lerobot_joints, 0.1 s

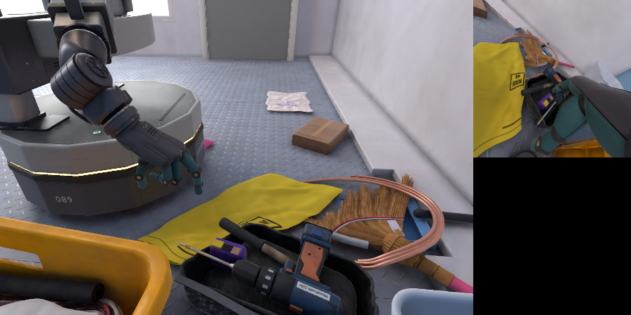R joints 66 67 30 41 -57 -85, 353 -414 243, 0 0 -100, 100 0 0, 93, tips 15 -10 122, 24 103 119, 6 105 123, -9 32 80, -19 33 74. Torso joints 141. Camera 535 -839 559, -11 86 -50, 99 12 -1
{"j1.pos": 65.9, "j2.pos": 67.1, "j3.pos": 30.0, "j4.pos": 40.7, "j5.pos": -57.5, "j6.pos": -85.5, "grip.pos": 100, "thumb_x.pos": 15.0, "thumb_y.pos": -9.9, "thumb_z.pos": 122.0, "index_x.pos": 23.9, "index_y.pos": 103.2, "index_z.pos": 119.1, "middle_x.pos": 6.1, "middle_y.pos": 105.1, "middle_z.pos": 122.9, "ring_x.pos": -8.9, "ring_y.pos": 32.2, "ring_z.pos": 80.2, "little_x.pos": -18.8, "little_y.pos": 33.0, "little_z.pos": 73.7, "t1.pos": 141.2}

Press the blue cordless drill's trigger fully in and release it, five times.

{"j1.pos": 63.6, "j2.pos": 67.8, "j3.pos": 41.8, "j4.pos": 39.5, "j5.pos": -55.8, "j6.pos": -82.4, "grip.pos": 100, "thumb_x.pos": 14.8, "thumb_y.pos": -9.7, "thumb_z.pos": 122.0, "index_x.pos": 23.9, "index_y.pos": 103.3, "index_z.pos": 119.1, "middle_x.pos": 5.4, "middle_y.pos": 105.1, "middle_z.pos": 122.9, "ring_x.pos": -9.0, "ring_y.pos": 31.6, "ring_z.pos": 78.5, "little_x.pos": -18.1, "little_y.pos": 32.2, "little_z.pos": 70.7, "t1.pos": 141.2}
